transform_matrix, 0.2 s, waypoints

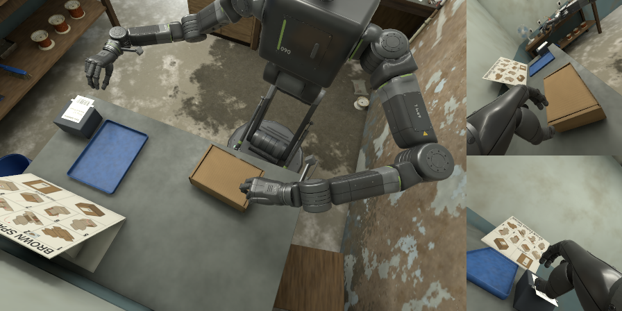R 448 -611 138, 77 19 -62, 60 14 79, 29, tips 15 25 124, 24 69 125, 6 69 125, -10 40 66, -21 39 60. L 492 109 152, 4 -14 -99, -24 96 -14, 42, tips 15 -19 125, 24 -75 125, 6 -75 125, -10 -40 66, -21 -39 60. Base. Camera 724 132 900, -37 -19 -91, -53 85 4
right matrix: -0.236 0.599 0.765 0.448 0.972 0.143 0.188 -0.611 0.004 0.788 -0.616 0.138; gripper: 0.029; thumb: 0.015 0.025 0.124; index: 0.024 0.069 0.125; middle: 0.006 0.069 0.125; ring: -0.010 0.040 0.066; little: -0.021 0.039 0.060
left matrix: -0.971 -0.235 0.036 0.492 -0.238 0.961 -0.137 0.109 -0.002 -0.142 -0.990 0.152; gripper: 0.042; thumb: 0.015 -0.019 0.125; index: 0.024 -0.075 0.125; middle: 0.006 -0.075 0.125; ring: -0.010 -0.040 0.066; little: -0.021 -0.039 0.060
base: 0.000 0.000 0.000

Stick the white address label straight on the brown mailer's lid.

right matrix: -0.236 0.599 0.765 0.448 0.972 0.142 0.189 -0.607 0.004 0.788 -0.616 0.141; gripper: 0.030; thumb: 0.015 0.024 0.124; index: 0.023 0.069 0.125
left matrix: -0.971 -0.235 0.036 0.492 -0.238 0.960 -0.147 0.113 0.000 -0.151 -0.989 0.151; thumb: 0.015 -0.018 0.124; middle: 0.006 -0.075 0.126; ring: -0.010 -0.040 0.067
base: 0.000 -0.016 0.000
